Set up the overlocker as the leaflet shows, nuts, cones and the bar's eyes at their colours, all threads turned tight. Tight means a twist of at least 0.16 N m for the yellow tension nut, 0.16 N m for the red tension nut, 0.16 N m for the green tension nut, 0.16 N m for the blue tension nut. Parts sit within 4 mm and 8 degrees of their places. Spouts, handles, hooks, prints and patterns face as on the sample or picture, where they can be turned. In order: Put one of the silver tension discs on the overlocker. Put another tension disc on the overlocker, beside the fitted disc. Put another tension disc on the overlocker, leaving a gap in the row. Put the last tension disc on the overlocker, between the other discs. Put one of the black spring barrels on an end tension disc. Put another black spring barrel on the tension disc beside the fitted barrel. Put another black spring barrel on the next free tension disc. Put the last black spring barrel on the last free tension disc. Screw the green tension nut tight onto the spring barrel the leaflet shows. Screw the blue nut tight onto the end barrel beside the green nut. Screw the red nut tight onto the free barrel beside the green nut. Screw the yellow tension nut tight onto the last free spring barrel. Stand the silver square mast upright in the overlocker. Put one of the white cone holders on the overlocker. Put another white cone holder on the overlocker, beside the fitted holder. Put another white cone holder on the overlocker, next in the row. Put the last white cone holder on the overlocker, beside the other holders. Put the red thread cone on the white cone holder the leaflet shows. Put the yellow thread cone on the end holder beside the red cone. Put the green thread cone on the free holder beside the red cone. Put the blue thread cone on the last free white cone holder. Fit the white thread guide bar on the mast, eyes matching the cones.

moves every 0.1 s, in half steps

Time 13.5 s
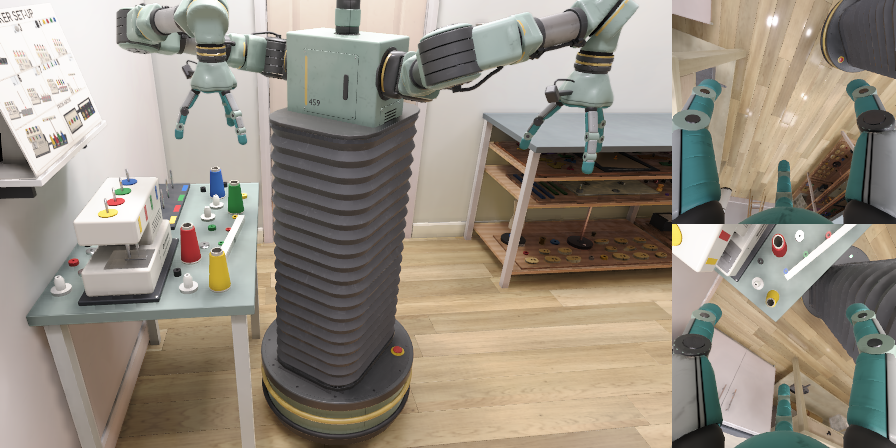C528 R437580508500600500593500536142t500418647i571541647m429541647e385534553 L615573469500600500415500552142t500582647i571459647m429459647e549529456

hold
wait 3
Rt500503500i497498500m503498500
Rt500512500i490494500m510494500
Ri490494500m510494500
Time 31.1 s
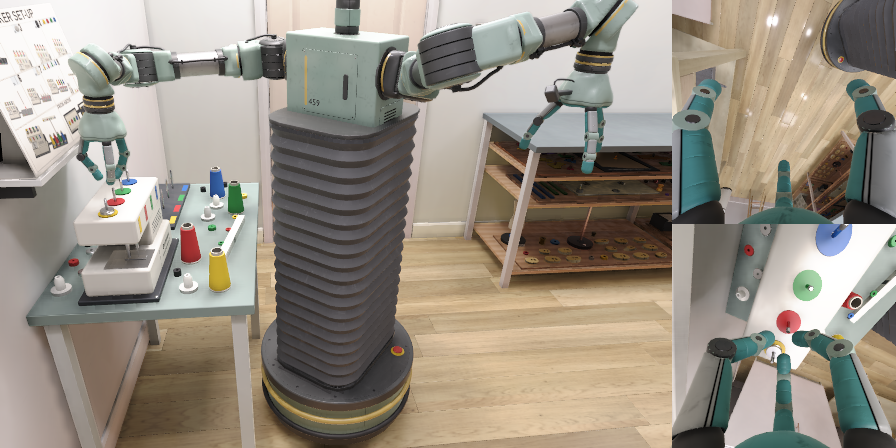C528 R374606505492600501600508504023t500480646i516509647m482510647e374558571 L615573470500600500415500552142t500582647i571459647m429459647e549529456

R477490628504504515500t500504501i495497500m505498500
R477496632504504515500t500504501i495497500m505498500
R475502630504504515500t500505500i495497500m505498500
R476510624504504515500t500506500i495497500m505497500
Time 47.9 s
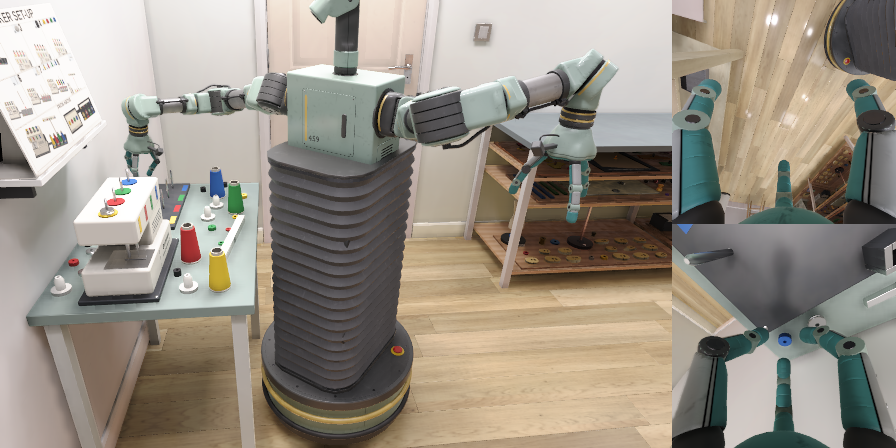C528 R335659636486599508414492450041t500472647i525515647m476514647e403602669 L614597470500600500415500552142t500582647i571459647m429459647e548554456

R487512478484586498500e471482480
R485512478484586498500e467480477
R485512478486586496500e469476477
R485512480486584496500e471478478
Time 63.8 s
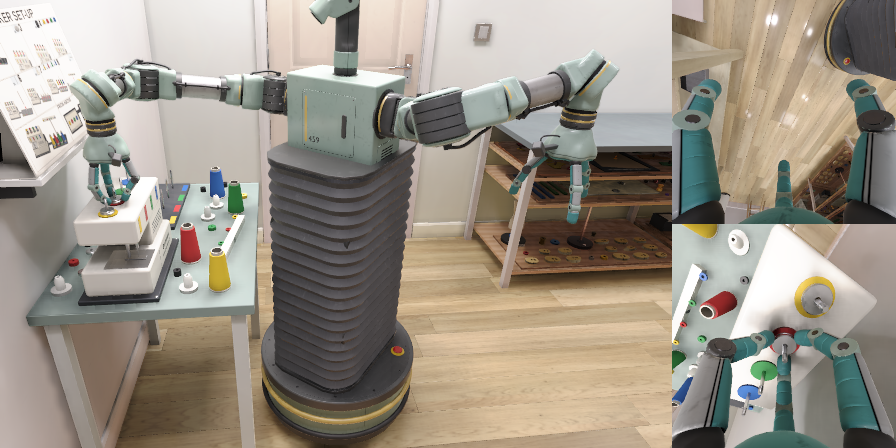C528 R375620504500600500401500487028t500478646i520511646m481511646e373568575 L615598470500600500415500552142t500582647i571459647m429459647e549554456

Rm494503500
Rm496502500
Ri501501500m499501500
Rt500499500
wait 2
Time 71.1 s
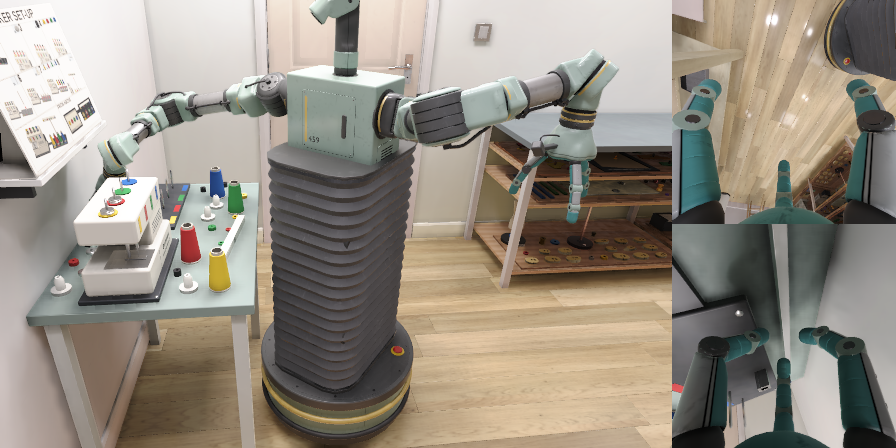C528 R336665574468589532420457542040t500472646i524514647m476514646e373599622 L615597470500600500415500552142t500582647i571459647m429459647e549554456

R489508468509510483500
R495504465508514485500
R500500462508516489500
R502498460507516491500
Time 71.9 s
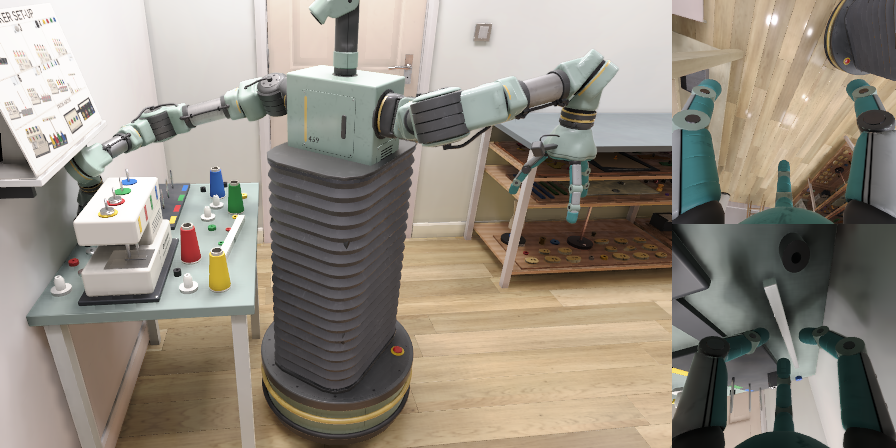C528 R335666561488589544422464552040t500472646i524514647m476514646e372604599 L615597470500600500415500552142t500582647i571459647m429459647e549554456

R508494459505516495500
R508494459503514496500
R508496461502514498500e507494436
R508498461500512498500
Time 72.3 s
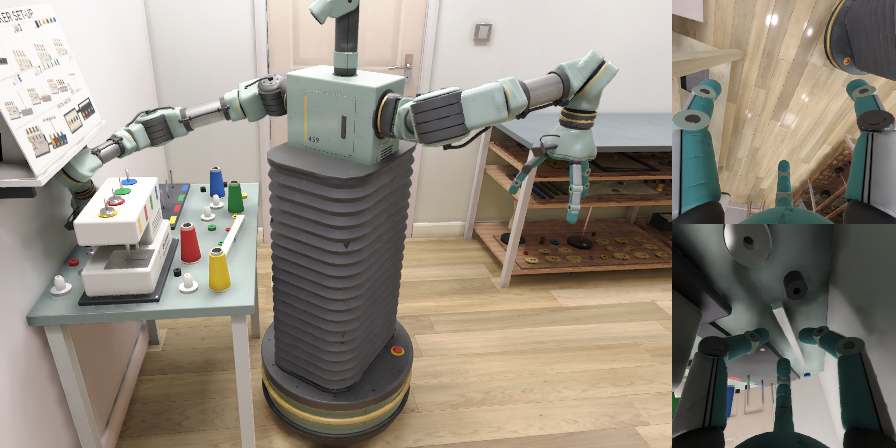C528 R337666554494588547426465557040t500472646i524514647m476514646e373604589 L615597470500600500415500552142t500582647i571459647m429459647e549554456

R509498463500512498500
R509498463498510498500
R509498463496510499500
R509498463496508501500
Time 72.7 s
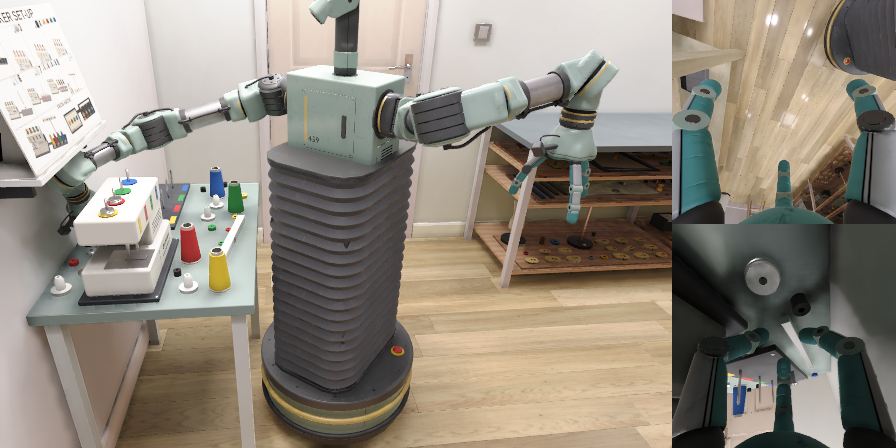C528 R338666548498588547430466562040t500472646i524514647m476514646e374603581 L615597470500600500415500552142t500582647i571459647m429459647e549554456

R509500463494506501500
R509502463494504501500
R507502463492504503500
R507502463490504503500
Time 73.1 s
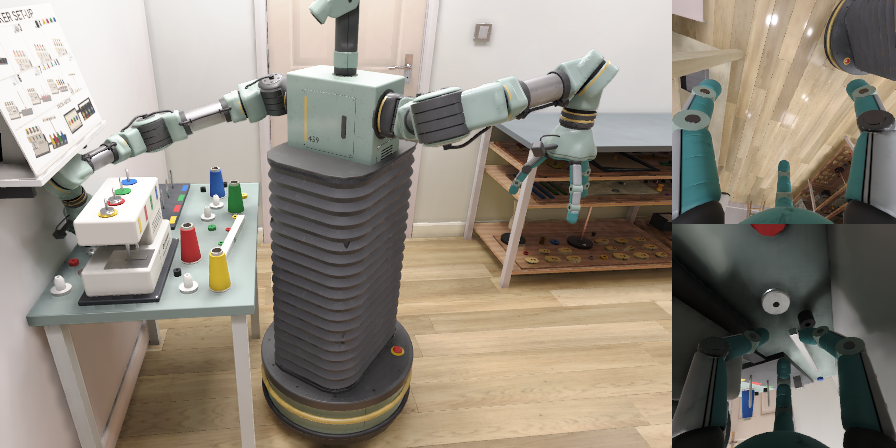C528 R339667541499590544432467566040t500472646i524514647m476514646e376603575 L615597470500600500415500552142t500582647i571459647m429459647e549554456

R505502464487502504500
R505504464485498506500
R503506468485496508500
R500506474485494508500
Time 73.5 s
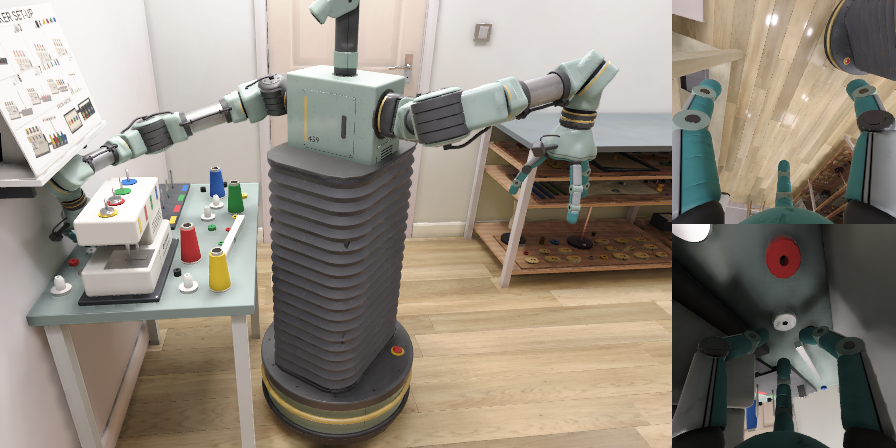C528 R340668535497593537433470568040t500472646i524514647m476514646e376604574 L615597470500600500415500552142t500582647i571459647m429459647e549554456

R498504484487496506500
hold
hold
hold
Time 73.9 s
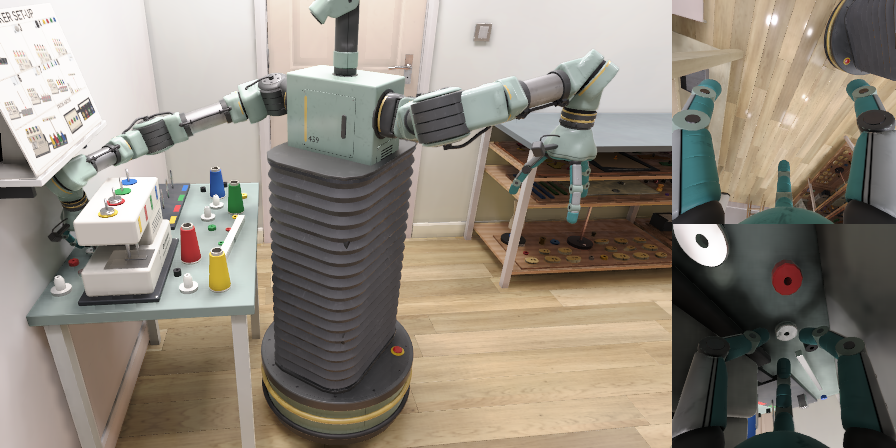C528 R339669532493595532432472568040t500472646i524514647m476514646e376605576 L615597470500600500415500552142t500582647i571459647m429459647e549554456

hold
R502498502496494497500
R500500502491484495500
R497504504485474492500
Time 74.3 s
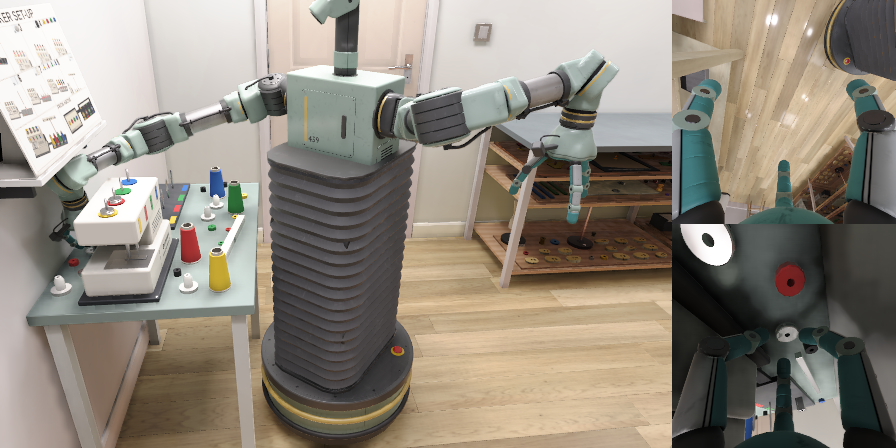C528 R339669532494595529429475566040t500472646i524514647m476514646e376605577 L615598469500600500415500552142t500582647i571459647m429459647e549554456

R497506504481468491500
R497508504479466489500
R495508503477466489500
R495508503475468488500
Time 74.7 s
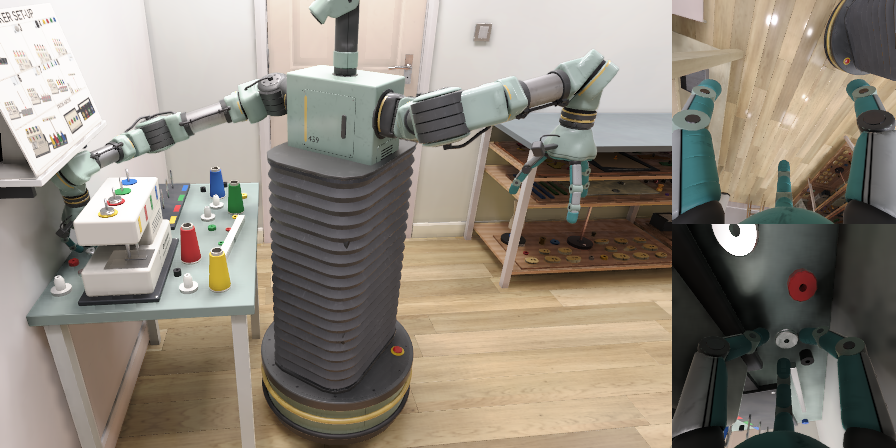C528 R338671532495599517416487553040t500472646i524514647m476514646e375607584 L615597470500600500415500552142t500582647i571459647m429459647e549554456

R495510503473468490500
R495510505477472491500
R497512504481478493500
R499512504485484494500
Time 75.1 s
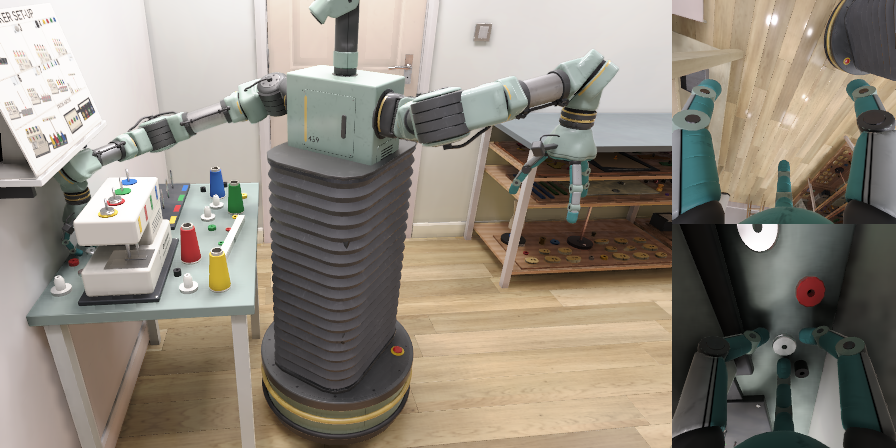C528 R337673532499600503409497541039t500472646i524514646m476514646e374608590 L615597470500600500415500552142t500582647i571459647m429459647e549554456

R500510502490490497500
R502496502504504501500
Ri502499501
Rt500499501
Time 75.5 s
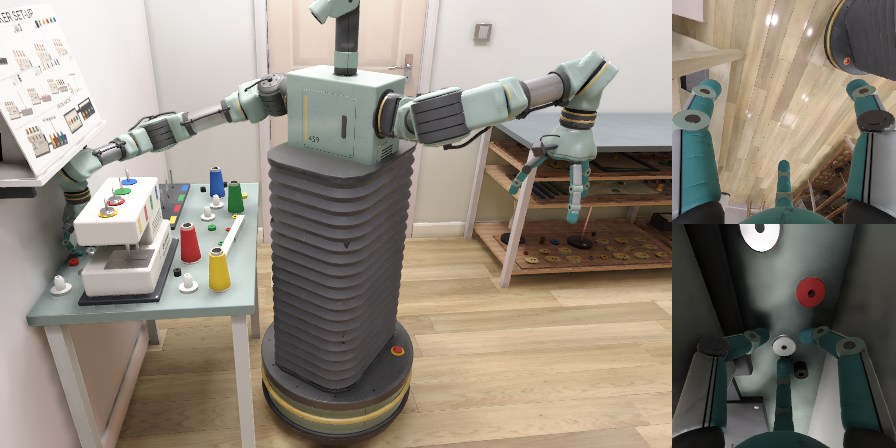C528 R337673532499600503409498541040t500472646i524514646m475514646e374609591 L615597470500600500415500552142t500582647i571459647m429459647e549554456

hold
hold
hold
R502500502496496499500
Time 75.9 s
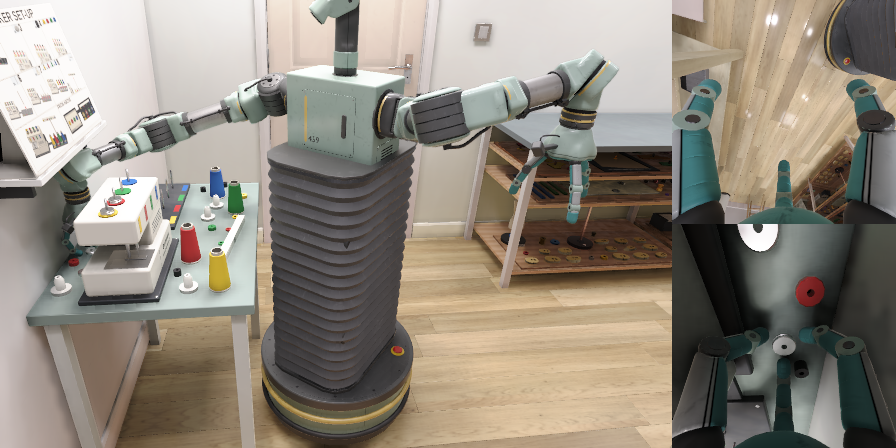C528 R337673532499600504409497541040t500472647i525514647m475514646e374608591 L615597470500600500415500552142t500582647i571459647m429459647e549554456

R502500502492492499500
R501500504492492499500
hold
Rt500500499i500500499
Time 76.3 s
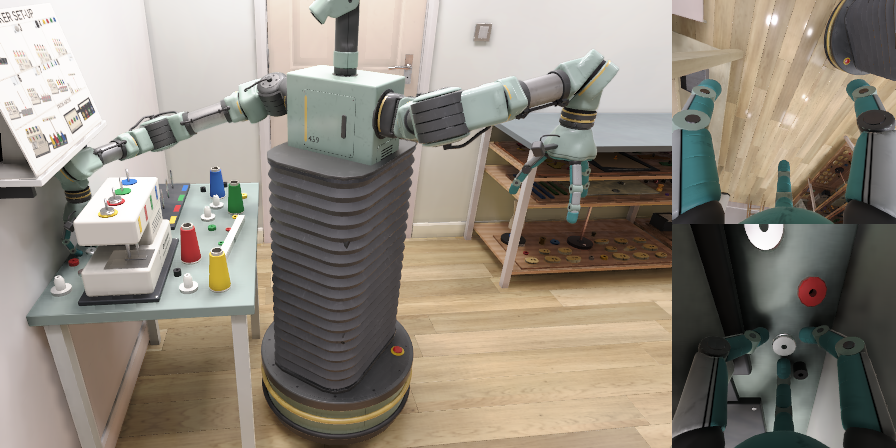C528 R337673532499600500407499538040t500472647i525514647m475514646e374609593 L615597470500600500415500552142t500582647i571459647m429459647e549554456

hold
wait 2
R502498500t500504500i497498500m504498500
hold
hold
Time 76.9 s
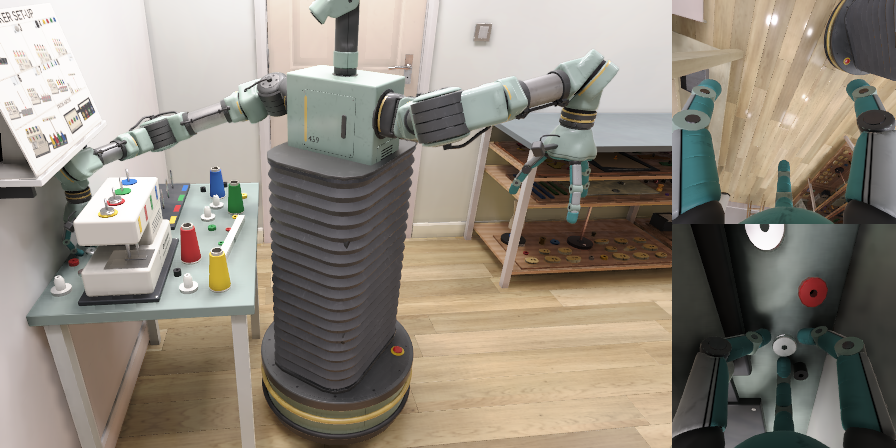C528 R338673532499600500407499538034t500475646i522513646m478512646e374609593 L615597470500600500415500552142t500582647i571459647m429459647e549554456

Rt500504500i497498500m504498500
R500500502i497498501
Rt500504501i497498501m504498501
Rt500504500i496498500m504498500
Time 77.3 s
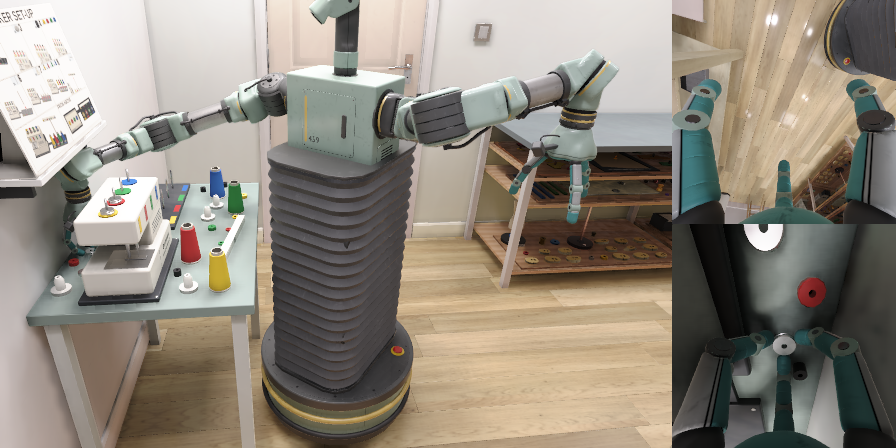C528 R337673532499600500407499538027t500479647i520511647m481510647e374609593 L615597470500600500415500552142t500582647i571459647m429459647e549554456

Rt500504500i495498500m504498500
Rt500500499i495498500m501500500
R502500500t500503499i496498498m504498498
Rt500506498i493496496m508495496
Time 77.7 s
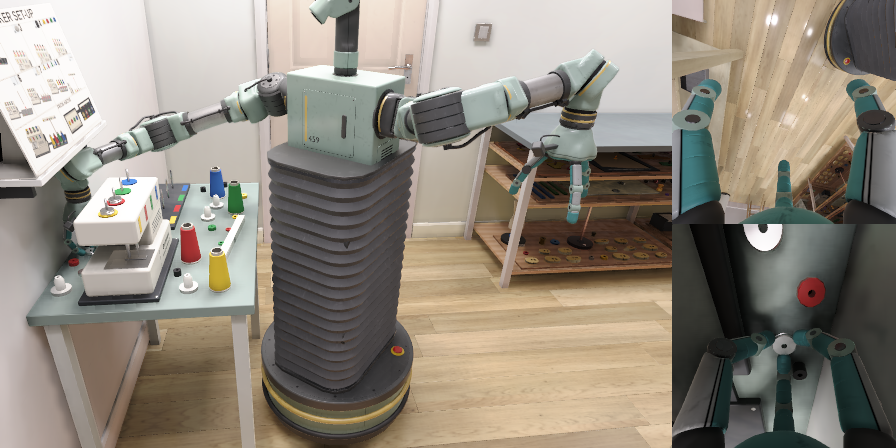C528 R337673532499600500407499538025t500480646i518510647m482510647e374609593 L615597470500600500415500552142t500582647i571459647m429459647e549554456

hold
Rt500505498
hold
Rm507496497
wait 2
R502494502502502500500
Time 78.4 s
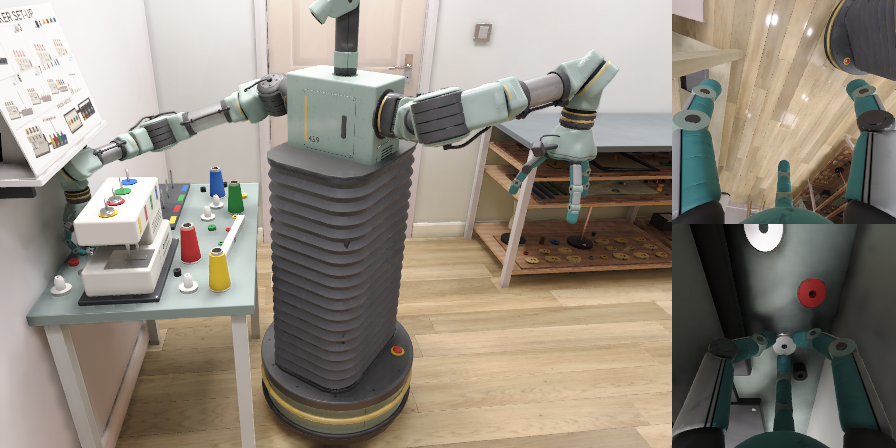C528 R337673532499600500407499538024t500481646i518510646m483510646e374609592 L615597470500600500415500552142t500582647i571459647m429459647e549554456

R504492503504506503500
R504490503506510503500
R504488501509512505500
R504488501511514506500
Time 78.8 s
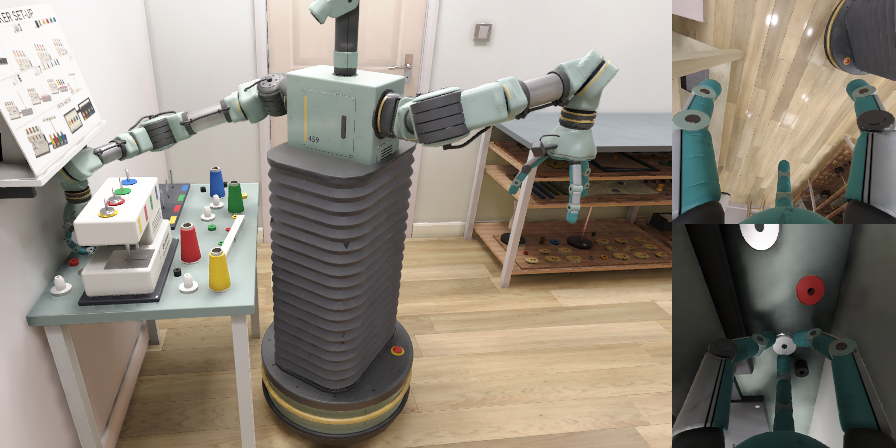C528 R338672532498600503409497542024t500481646i518510646m483510646e374608592 L615597470500600500415500552142t500582647i571459647m429459647e549554456

R504490499513516506500
R504490501513516506500
R504490501513518506500
R506490501513518506500
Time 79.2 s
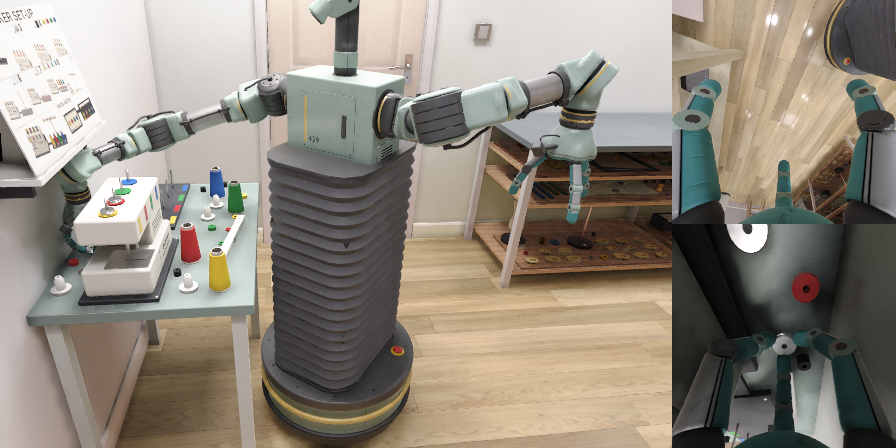C528 R338671532496599511413491549024t500481646i518510646m483510646e374607588 L615597470500600500415500552142t500582647i571459647m429459647e549554456

R506490501513518506500
R506490501513516506500
R504490501513518506500
R504492501513518506500
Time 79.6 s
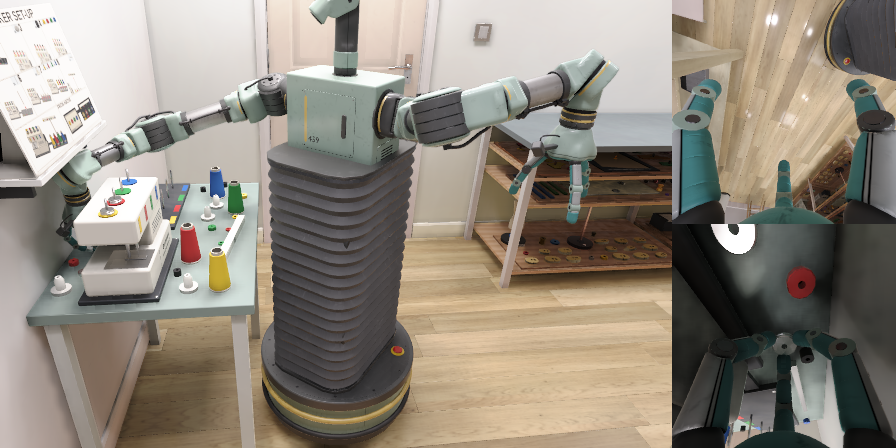C528 R339670532494598519419484557024t500481646i518510646m483510646e374606584 L615597470500600500415500552142t500582647i571459647m429459647e549554456

R504490499513518506500
R504490501513516506500
R504490501513516508500
R504490503513516506500
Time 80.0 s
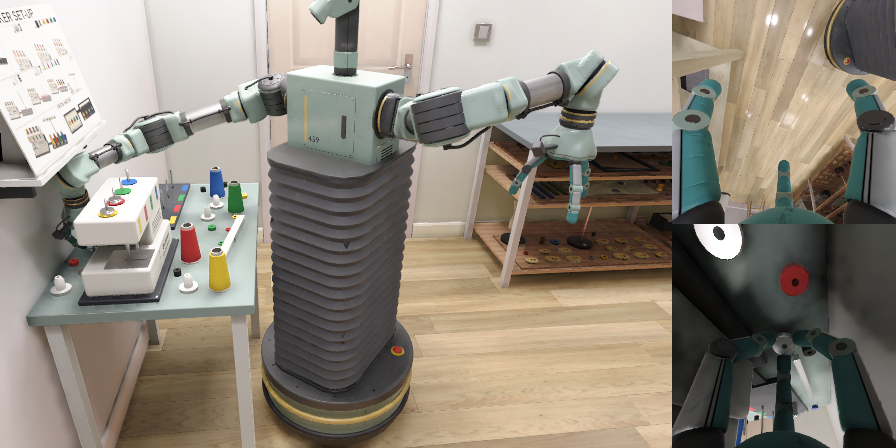C528 R339669532493596527426477563024t500481646i518510646m483510646e375605579 L615597470500600500415500552142t500582647i571459647m429459647e549554456

R505492507514516504500
R506492515514514498500
R505492523515514494500
R503492535515510492500
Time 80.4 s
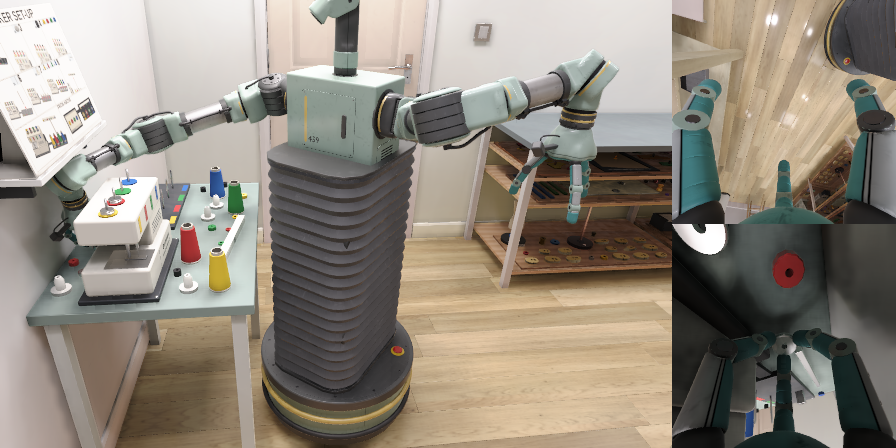C528 R340668534495593535431471567024t500481646i518510646m483510646e376604575 L615597470500600500415500552142t500582647i571459647m429459647e549554456

R500490538515508494500i494498498m507495497
R498490542513502496500
R496490542511500496500
R496492542508496497500
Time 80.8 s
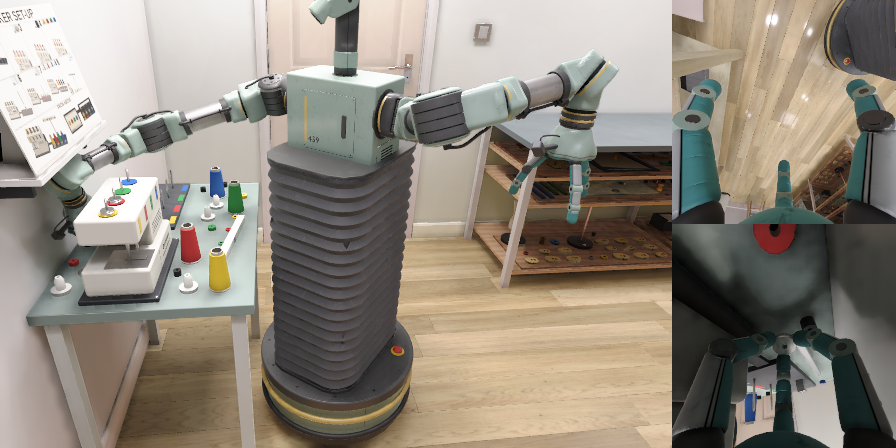C528 R339667540499591542432468567024t500481646i518510646m482510646e375603576 L615597470500600500415500552142t500582647i571459647m429459647e549554456

R494492542508496497500
R496494542508494499500
R494494542506492501500
R494494544504490501500
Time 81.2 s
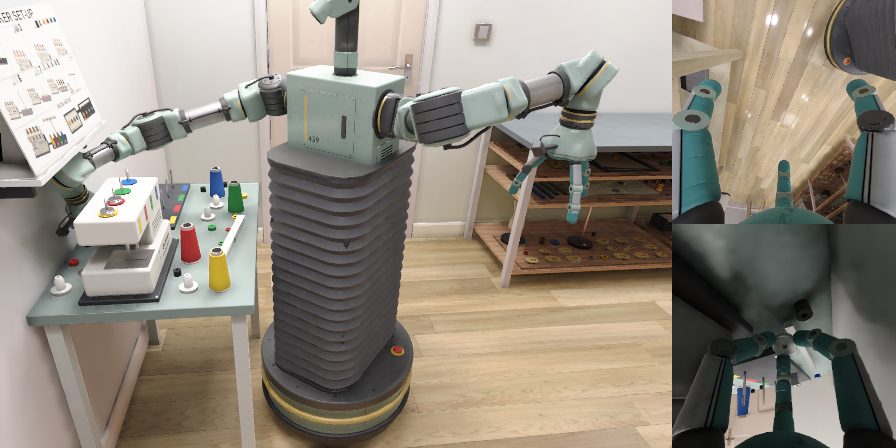C528 R338666547499589547430466563024t500481646i518510646m482510646e374603580 L615597470500600500415500552142t500582647i571459647m429459647e549554456

R494494542502490502500
R494496544500488502500
R496498542500488502500
R496498542498486502500i495496498
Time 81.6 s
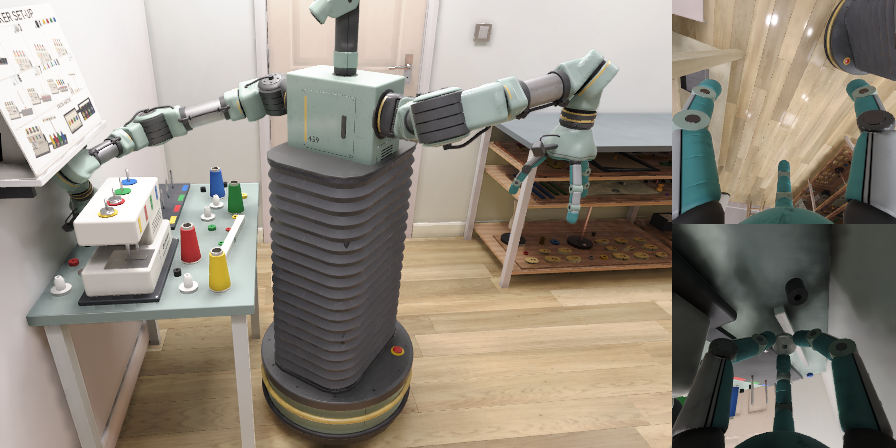C528 R337666554495588547427465558024t500481646i518510646m482510646e372602588 L615597470500600500415500552142t500582647i571459647m429459647e549554456

R496498542497486504500
R496498544495486505500
R496498544495484505500
R497498546495484505500
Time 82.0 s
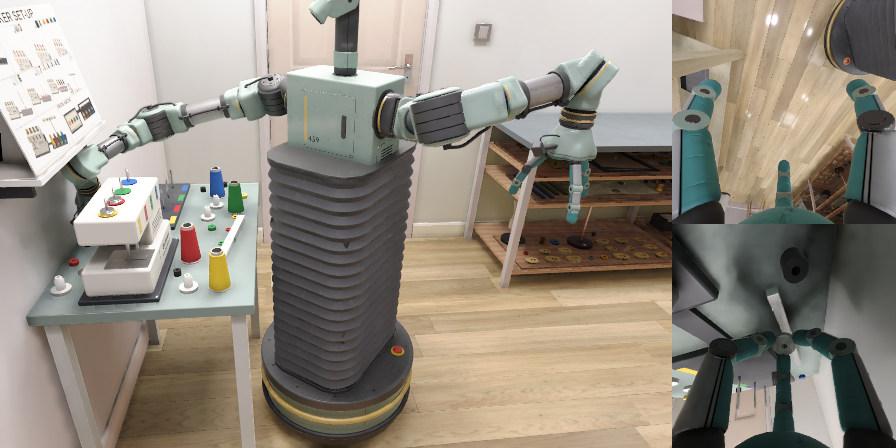C528 R336666561489589544423464553024t500480646i518509646m483509646e371602598 L615597470500600500415500552142t500582647i571459647m429459647e549554456

R498498544493482507500
R500498544493482509500
R502496543492482511500
R504494543492484511500
